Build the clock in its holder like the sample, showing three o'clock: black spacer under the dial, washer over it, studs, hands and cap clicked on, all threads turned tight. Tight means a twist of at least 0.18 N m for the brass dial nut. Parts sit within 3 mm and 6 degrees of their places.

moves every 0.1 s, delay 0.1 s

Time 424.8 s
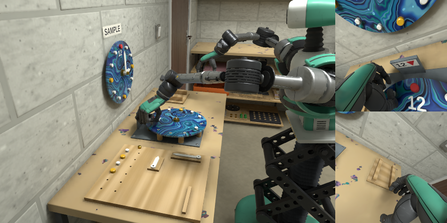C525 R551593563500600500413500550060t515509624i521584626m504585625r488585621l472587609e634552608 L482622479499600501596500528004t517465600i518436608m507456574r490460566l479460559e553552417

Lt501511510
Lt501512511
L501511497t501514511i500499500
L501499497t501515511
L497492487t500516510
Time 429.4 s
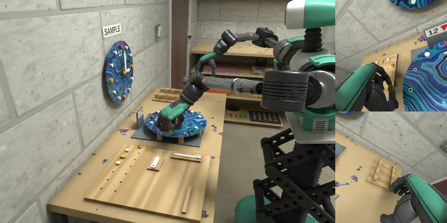C525 R550593563500600500413501550060t515509624i521584626m504585625r488585621l472587609e634552609 L506616453499600500596501528006t518468606i518440608m507455563r490457556l478458551e569550385

L548501543e484490528
L547502541e484491529
L544501539
L535503531
L522509519
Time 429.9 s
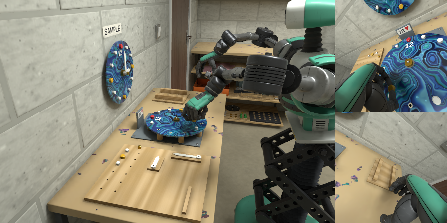C525 R550593563500600500413501550060t515509624i521584626m504585625r488585621l472587609e634552608 L530616475499600499596501528006t518468606i518440608m507455563r490457556l478458551e561545400

L510510508
L504505503501500500500
hold
L500500500
hold
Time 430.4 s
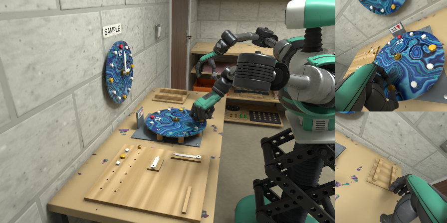C525 R550593563500600500413501550060t515509624i521584626m504585625r488585621l472587609e634552608 L537620480500600500596500528006t518468606i518440608m507455563r490457556l478458551e558546406

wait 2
L501502499
L502505498
L501508499
L500508500
hold
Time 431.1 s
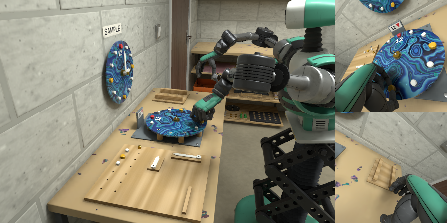C525 R550593563500600500413501550060t515509624i521584626m504585625r488585621l472587609e634552609 L537622480500600500596500528006t518468606i518440608m507455563r490457556l478458551e558547406

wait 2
Lt500498499i501504498
Lt499500500i500501500
Lt500501500i500499500
Lt500502500i500498500
Lt500503500i500498500
Lt500503501i499497500
Lt500504500i499496500
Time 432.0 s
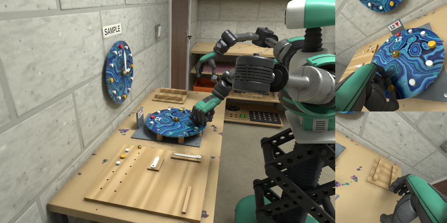C525 R550593563500600500413501550060t515509624i521584626m504585625r488585621l472587609e634552609 L537623480500600500596500528009t518470606i518438608m507455563r490457556l478458551e557547406

Lt500502500m500501505r500501502l500501501
Lm500502507r500502506l501502505
Lm500502508r500501504l500501504
Lm499500506r500501503l501502504
Lr500502504l501502503
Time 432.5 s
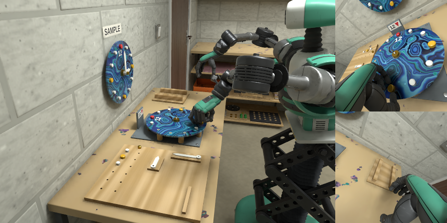C525 R550593563500600500413501550060t515509624i521584626m504585625r488585621l472587609e634552608 L537623480500600500596500528013t518473607i517434608m507457570r490459560l478460555e557547406

L499496499m500499502l501501503
L496490499i500500499r500501503
L492490498m500500501r500500502e503494497
L486496498l500500501e502497497
L488504498r500499501e500501499
